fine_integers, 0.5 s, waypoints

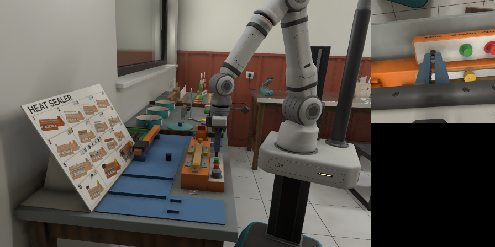R 308 -244 868, 1 0 -100, 94 35 1, 5. Base. Camera 1154 49 1201, -86 -43 -27, -45 89 3
30820,-24371,86840,17916,25685,61,500,0,0,0

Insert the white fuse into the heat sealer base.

30812,-24367,86740,17922,25695,68,1744,63,0,-1
